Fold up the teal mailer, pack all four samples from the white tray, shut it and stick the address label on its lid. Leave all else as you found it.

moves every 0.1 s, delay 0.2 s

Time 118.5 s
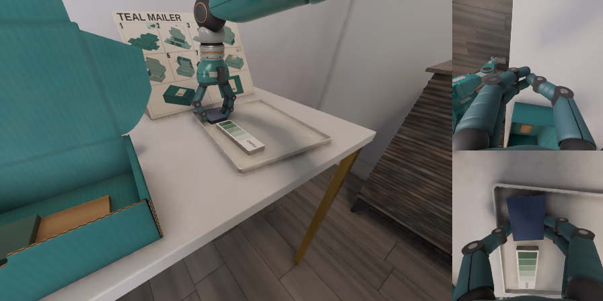C535 R490554371501600500581499559050t500467645i512533647m488533647e547477326 L384526226500600500434500575000t500505644i512496646m488497646e387450153 E467536

R501471499e505482503
R500482499
R500494500
hold
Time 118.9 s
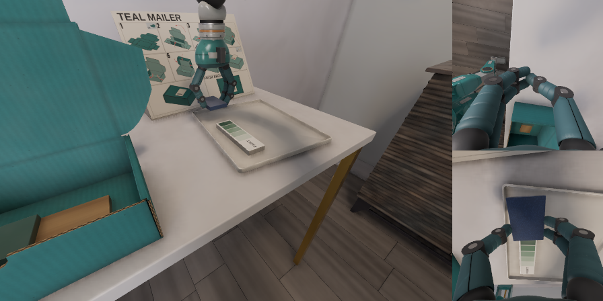C535 R490542370500600500581500559050t500466645i512533646m488533647e550471327 L384526226500600500434500575000t500505644i512496646m488497646e387450153 E467536

hold
R507492481500495500500
R514485461500490500500
R516485456500486500500
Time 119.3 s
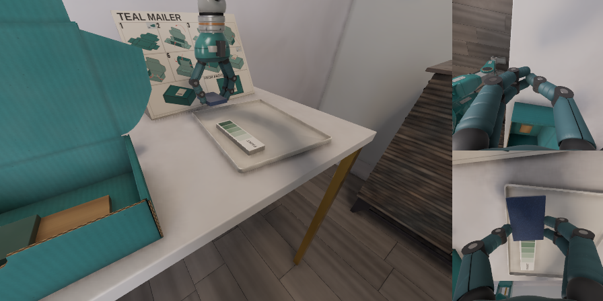C535 R490540370500600500581500559050t500466645i512533646m488533647e550470327 L384526226500600500434500575000t500505644i512496646m488497646e387450153 E467536

R512490459499483500500
R508494461499481499500
R506494461499480499500e517491498
R504493461499481500500e514491498
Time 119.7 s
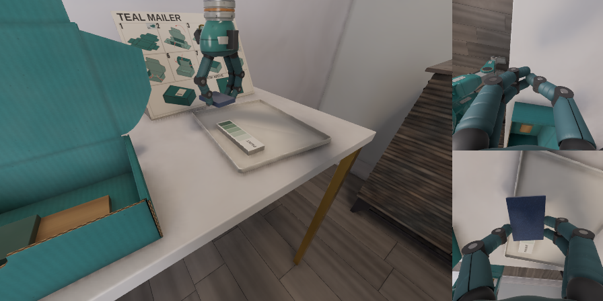C535 R496535353499600500568500573050t500466645i512533646m488533647e565466328 L384526226500600500434500575000t500505644i512496646m488497646e387450153 E467536

R503493461500481500500e510493498
R500495460500481500500
R496495461499481500500
R492495462499481499500
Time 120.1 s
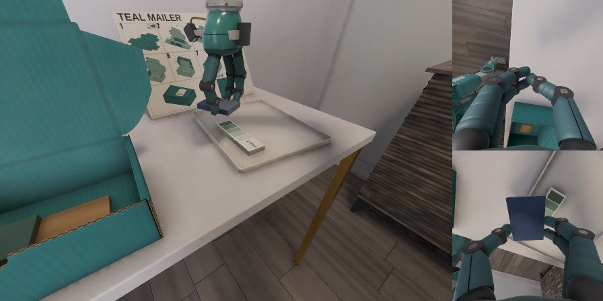C535 R498532336500600500543500590050t500466645i512533646m488533647e572462327 L384526226500600500434500575000t500505644i512496646m488497646e387450153 E467536

R488495462499481499500
R484495464500481500500
R481495465500481500500
R478496468499481500500
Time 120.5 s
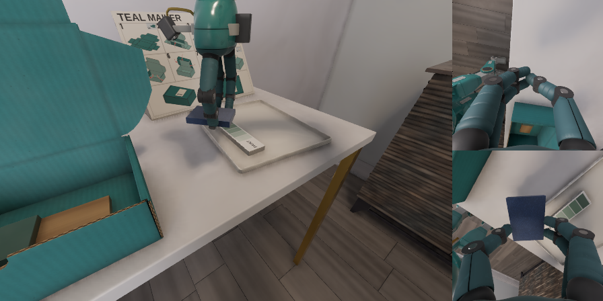C535 R496530319500600500516500599050t500466645i512533646m488533647e569462328 L384526226500600500434500575000t500505644i512496646m488497646e387450153 E467536

R474497470499481500500
R471497473500481500500e463500500
R469498475500481500500e461499498
R467499478500481500500
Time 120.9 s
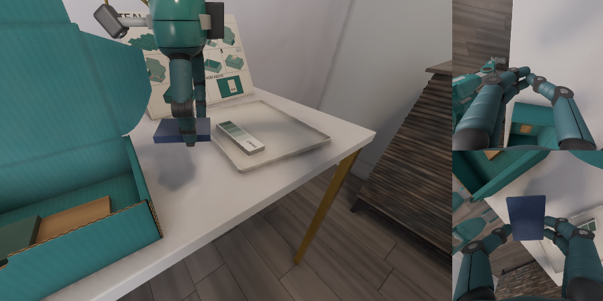C535 R487528304500600499487501599050t500466645i512533646m488533647e557463328 L384526226500600500434500575000t500505644i512496646m488497646e387450153 E467536

R464499481500482500500
R459502483499483500500
R456505485499485500500
R461516488500491500500
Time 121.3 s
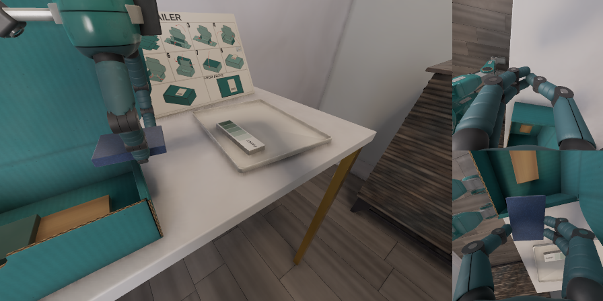C535 R472527294500600500459500591050t500466645i512533646m488533647e539463326 L384526226500600500434500575000t500505644i512496646m488497646e387450153 E467536

R469528493501497501500
R482540497
R494545500500500501500e494523494
R500540501e499519496
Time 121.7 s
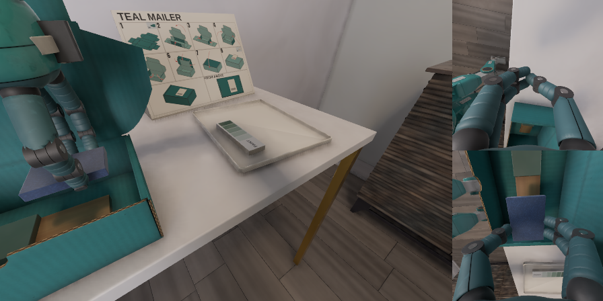C535 R456534289501600499446501584050t500466645i512533646m488533647e523469319 L384526226500600500434500575000t500505644i512496646m488497646e387450153 E467536

R501528500
R500515500
R500505500
hold
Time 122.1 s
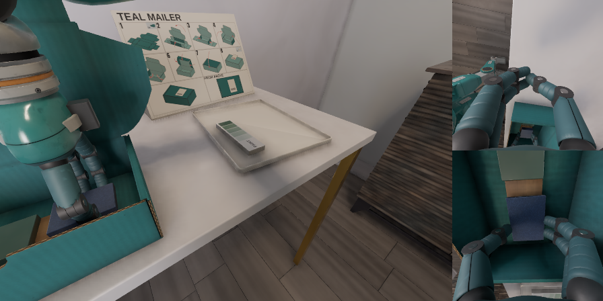C535 R454550289500600499446501584050t500466645i512533646m488533647e521477317 L384526226500600500434500575000t500505644i512496646m488497646e387450153 E467536

hold
Rt500514497i500489498m500489498
Rt500505499i500496499m500496499
R500501500t500499500i500501500m500501500
R500497500t500498500i500502500m500502500
R501478500t500497500i500503500m500503500
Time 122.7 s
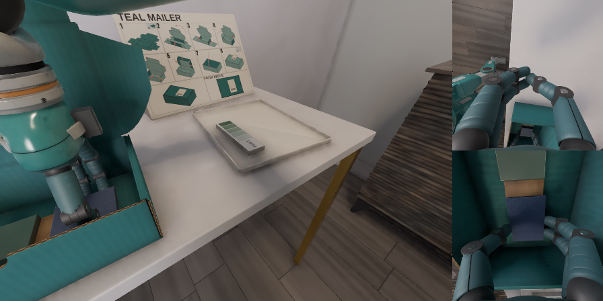C535 R454551289500600499446500584051t500465645i512533646m488533646e521478317 L384526226500600500434500575000t500505644i512496646m488497646e387450153 E467536

R501458500t500496500i500504500m500504500
R505451501t500495500i500505500m500505500
R511456501500498500500
R522471505500492500500t500498500
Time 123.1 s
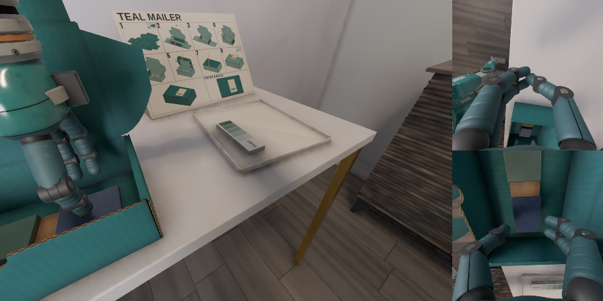C535 R454539289500600500446500584058t500462645i512537646m488537646e522473318 L384526226500600500434500575000t500505644i512496646m488497646e387450153 E467536

R531486509500486499500e528487512
R532496511500483499500
R527499512500482499500
R524501513500482499500
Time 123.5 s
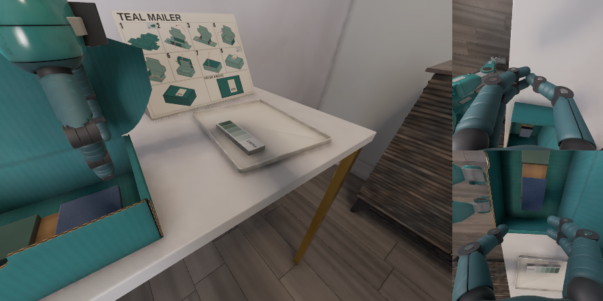C535 R465529292500600500434500575064t500459645i512540646m488540646e530465323 L384526226500600500434500575000t500505644i512496646m488497646e387450153 E467536

R523501514500482500500
R523502515500482500500
R522502516500482500500
R521503517500482499500
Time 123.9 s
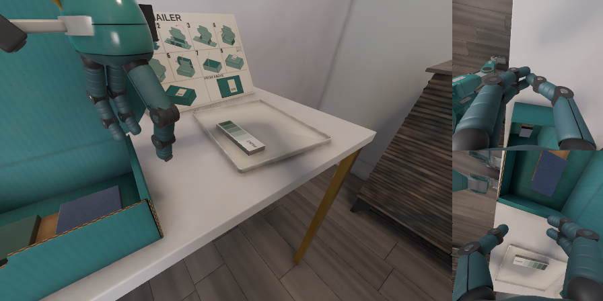C535 R475529298500600500416500555064t500459645i512540646m488540646e542464326 L384526226500600500434500575000t500505644i512496646m488497646e387450153 E467536

R520503519500483499500
R520504519500483499500
R519504520500482500500
R518504521500482500500
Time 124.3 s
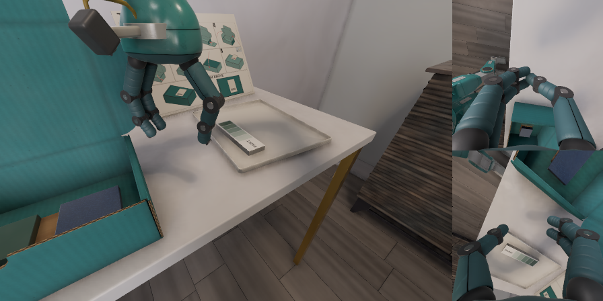C535 R484530306500600500405500531064t500459645i512540646m488540646e553464328 L384526226500600500434500575000t500505644i512496646m488497646e387450153 E467536

R517504521500482500500e520495499
R516505522500482500500
R515504523500482500500
R515505522500482499500
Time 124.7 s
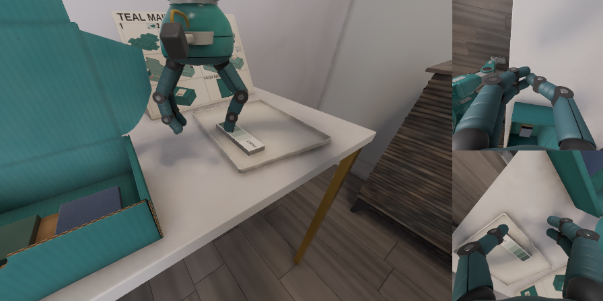C535 R492532315500600500400500503064t500459645i512540646m488540646e563463328 L384526226500600500434500575000t500505644i512496646m488497646e387450153 E467536

R514505523500482500500
R514505523500483500500
R513504524501483500500
R512505525501482500500
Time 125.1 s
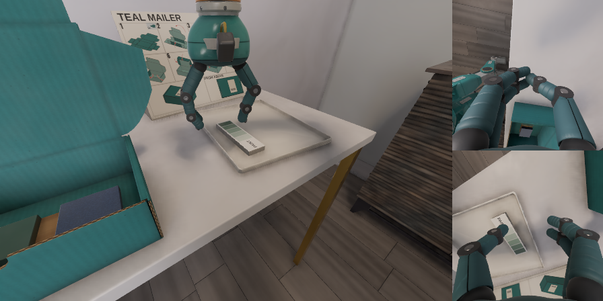C535 R498534325500600500403500476064t500459645i512540646m488540646e570462327 L384526226500600500434500575000t500505644i512496646m488497646e387450153 E467536

R513507527500482500500
R515511533500486500500
R515513535500490500500
R510509523500494500500
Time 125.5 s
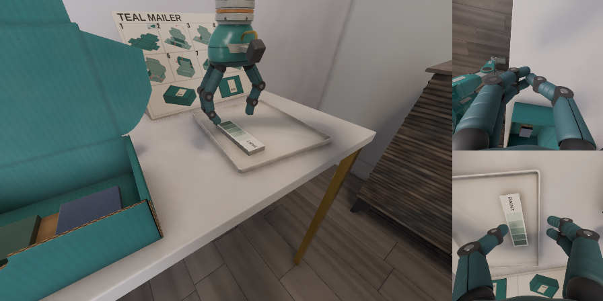C535 R503537337500600500412500452064t500459645i512540646m488540646e575463327 L384526226500600500434500575000t500505644i512496646m488497646e387450153 E467536

R503503508
hold
hold
hold
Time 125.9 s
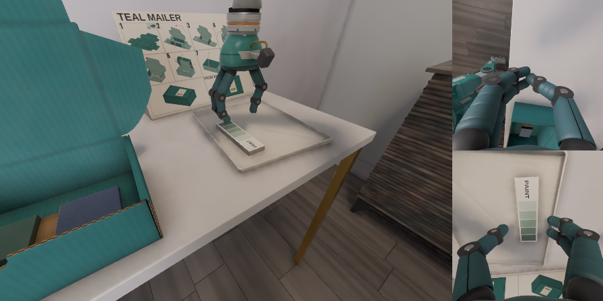C535 R507540345500600500416500446064t500459645i512540646m488540646e577464326 L384526226500600500434500575000t500505644i512496646m488497646e387450153 E467536

R500500500
R500504500t500503500i500498500m500498500
R500512500t500514498i500490499m500490499e498502501
R500518500t500505500i500496500m500496500
R500518500500501500500t500516497i500487498m500487498
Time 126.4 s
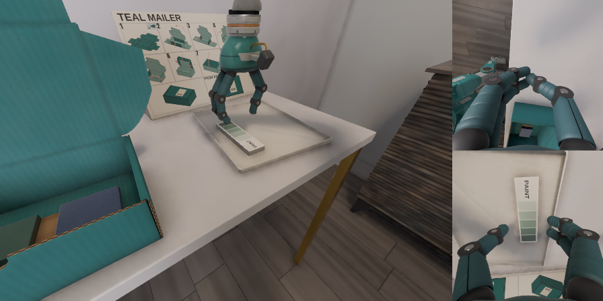C535 R507541345500600500416500446062t500460645i512539646m488539646e577465326 L384526226500600500434500575000t500505644i512496646m488497646e387450153 E467536

R500517500t500495501i500503501m500503501
R500516500
R500515500
R500514500i500503500m500503500
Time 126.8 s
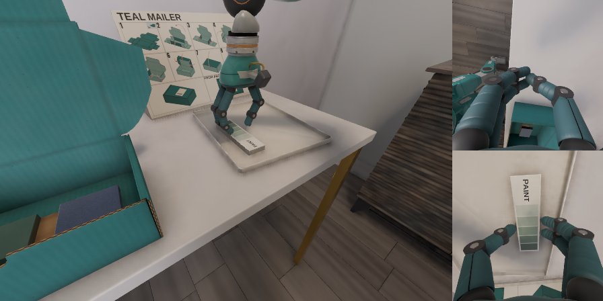C535 R507549345500600500415500447045t500469644i512532646m488532646e575467327 L384526226500600500434500575000t500505644i512496646m488497646e387450153 E467536

R500511500
hold
hold
R501502500
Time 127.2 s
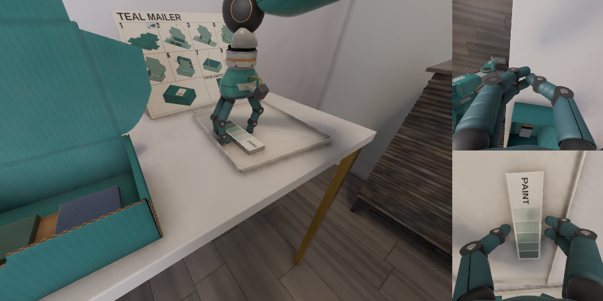C535 R507554345500600500415500447056t500463645i512536646m488536646e574470327 L384526226500600500434500575000t500505644i512496646m488497646e387450153 E467536

hold
Rt500508500i500492500m500492500
Rt500512500i500488500m500488500
Rm500488500
Rt500504499i500498500m500498500
Rt500508498i500496499m500495499
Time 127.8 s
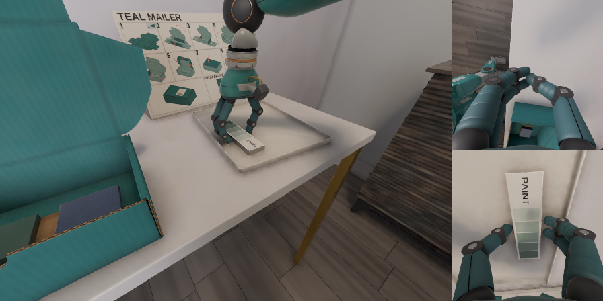C535 R507554345500600500415500447047t500468646i512532646m488531647e575471327 L384526226500600500434500575000t500505644i512496646m488497646e387450153 E467536

Rt500514495i500491497m500491497
R501495500t500515495m500490497
R501482500t500516495i500488497m500488497
R500470500t500515496
R500467499
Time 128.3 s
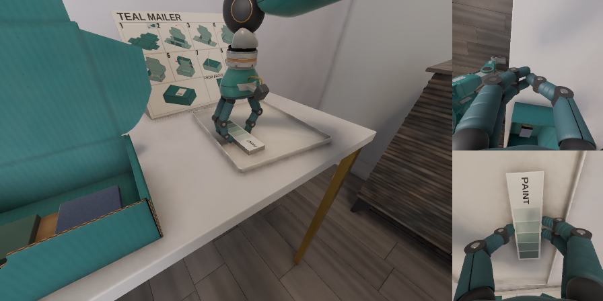C535 R507553344500600500415500447040t500471645i512529646m488528646e575470327 L384526226500600500434500575000t500505644i512496646m488497646e387450153 E467536

R500475499
R499488500
hold
hold
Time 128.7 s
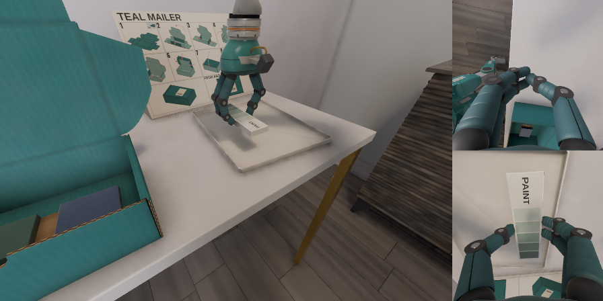C535 R507541345500600500415500447040t500472645i512529646m488529646e577465327 L384526226500600500434500575000t500505644i512496646m488497646e387450153 E467536

hold
R493490483500505500500
R486481467500511500500e495489501
R483483464500515500500
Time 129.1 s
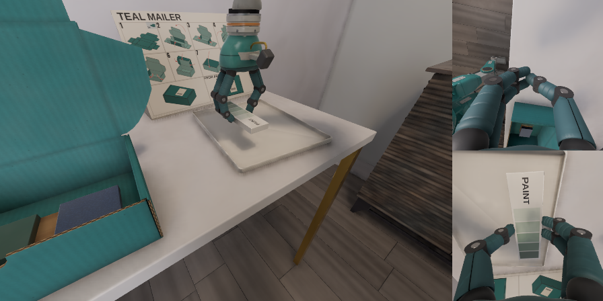C535 R507540345500600500415500447040t500472645i512529646m488529646e577464326 L384526226500600500434500575000t500505644i512496646m488497646e387450153 E467536

R483490467500518500500
R483494470500519500500
R482494472499519500500
R481495472499519500500
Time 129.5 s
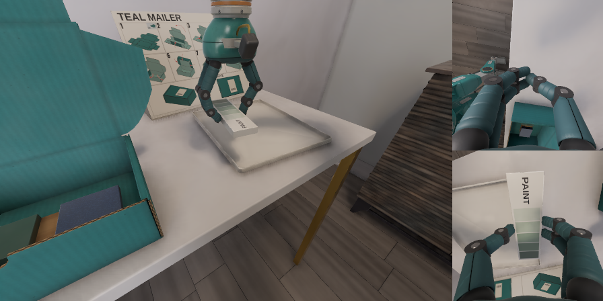C535 R500534330500600501406500466040t500472645i512529646m488528646e573461327 L384526226500600500434500575000t500505644i512496646m488497646e387450153 E467536

R480496472500519500500
R480496473500519500500
R479496474499519500500
R477497475499519500500e473500500
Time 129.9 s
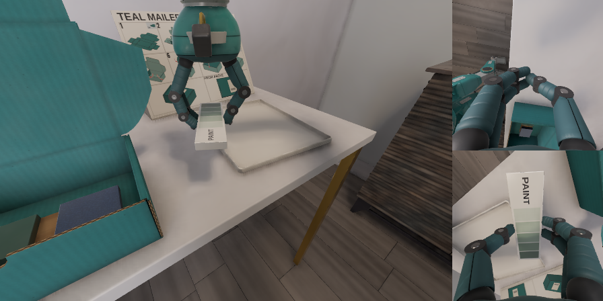C535 R493532318500600500400500494040t500472645i512529646m488528646e565462328 L384526226500600500434500575000t500505644i512496646m488497646e387450153 E467536

R476497475500519500500
R476497476500519500500
R475498477500519500500
R474497478500519501500
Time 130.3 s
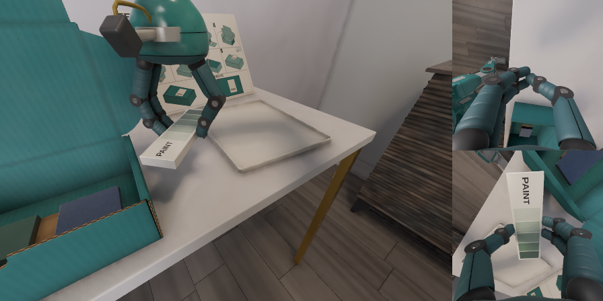C535 R483530306500600500403500523040t500472645i512529646m488528646e553463328 L384526226500600500434500575000t500505644i512496646m488497646e387450153 E467536

R473497479500519501500
R473498480500519500500
R472498481500519500500
R471498482500519501500
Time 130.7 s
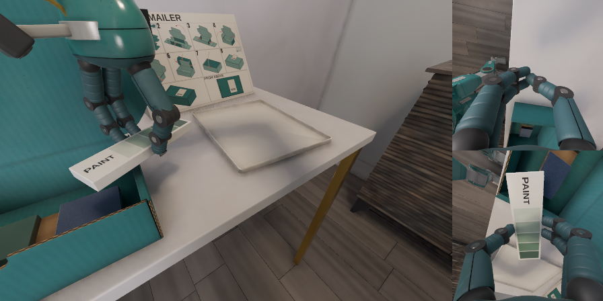C535 R472529296500600500413500550040t500472645i512529646m488528646e540465326 L384526226500600500434500575000t500505644i512496646m488497646e387450153 E467536

R470499482500519501500
R467499483500518500500e466498485
R465500484500517500500
R463508485500512501500
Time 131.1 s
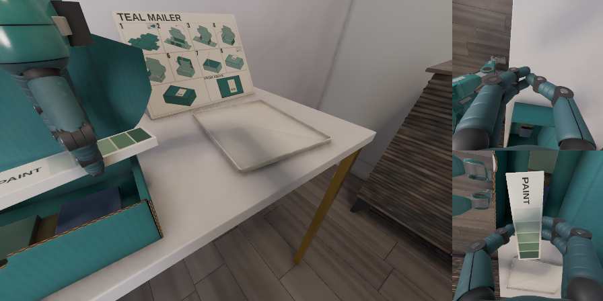C535 R459529288500600500431500572040t500472645i512529646m488528646e526466321 L384526226500600500434500575000t500505644i512496646m488497646e387450153 E467536

R464518487500506501500
R477532493500502500500
R492542498
R500539501500500501500
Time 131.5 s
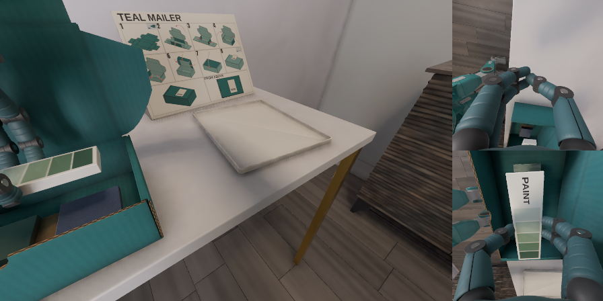C535 R444533281500600500446500584040t500472645i512529646m488528646e511468312 L384526226500600500434500575000t500505644i512496646m488497646e387450153 E467536

R501528500
R500514500
hold
hold
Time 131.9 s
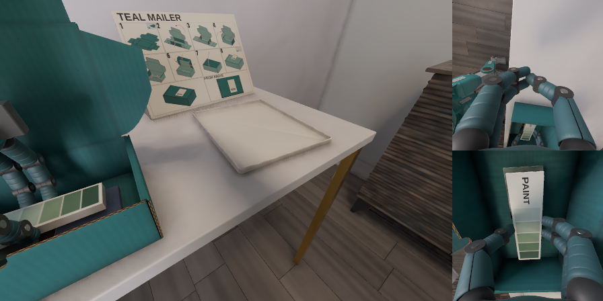C535 R442548281500600500446500584040t500472645i512529646m488528646e509477309 L384526226500600500434500575000t500505644i512496646m488497646e387450153 E467536

hold
Rt500507499i500494499m500494499
Rt500500501i500499500m500500501
Rt500499500i500502500m500502500
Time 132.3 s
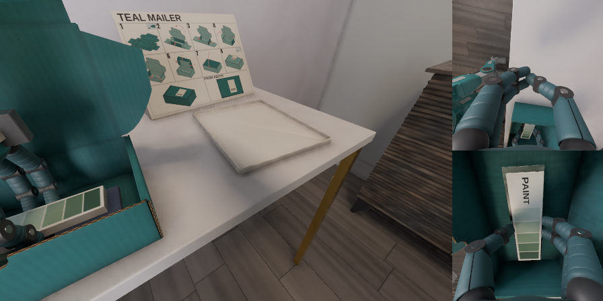C535 R441549281500600500446500584041t500470645i512529646m488529646e509478309 L384526226500600500434500575000t500505644i512496646m488497646e387450153 E467536

R501497500t500498500i500503500m500503500 L501498502
R501481500t500497499i500504500m500504499e499486503 L506485510500498500500
R500463500t500496500i500504500m500504500e499475505 L513473519500495500500
R502454500t500496500 L518471526500493500500
R507456501500499499500 L520475529500492500500
R517467505500492499500t500498500 L521477531500491500500
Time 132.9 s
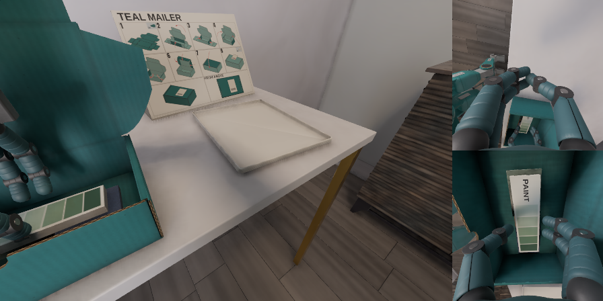C535 R442541281500600500446500584048t500467645i512532646m488533646e509472310 L387520230500600500431500572000t500505644i512496646m488497646e386450156 E467536

R525480508500485500500m500501500 L521479533500491500500
R525489510500482500500 L522481533500491500500
R521492510499482500500 L523482534500492500500
R518494510499482499500 L522484534500493500500e501500542
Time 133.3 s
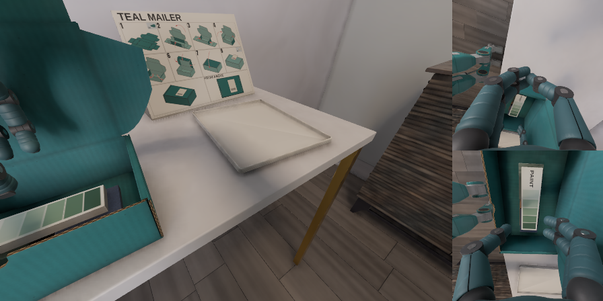C535 R448526283500600500437499577053t500465645i512534646m488534646e515464315 L396510244500600500422500563000t500505644i512496646m488497646e383453170 E467536

R516494510500481499500 L521486532500495500500
R516493511500481500500 L514492520
R516494511500481500500
R515494511500481500500 L500500500
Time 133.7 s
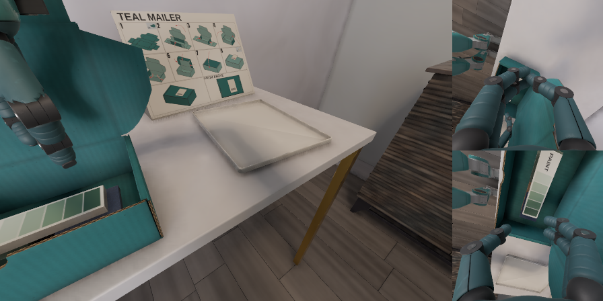C535 R456523287500600500417500557053t500464645i512534646m488535646e523462320 L405502258500600500416500555000t500505644i512496646m488497646e382454187 E467536

R515494512500482499500
R515494513500482499500
R514493514500481500500e517492505
R514493514500481500500
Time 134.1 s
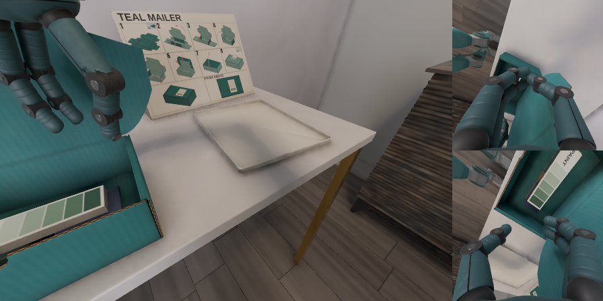C535 R463520293500600500405500531053t500464645i512534646m488535646e531461323 L407502260500600500416500554000t500505644i512496646m488497646e383454190 E467536

R514493514500481500500
R513495515500482500500
R513494516500482500500
R513494516500481500500
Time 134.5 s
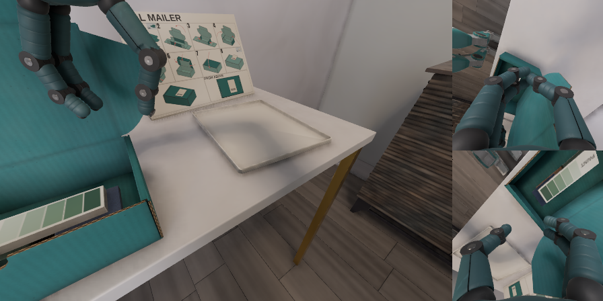C535 R469517299500600500400500503053t500464645i512534646m488535646e539459325 L406502260500600500416500554000t500505644i512496646m488497646e383454190 E467536

R512493515500481500500
R511493515500481499500
R511494516501481499500
R511494517500482500500
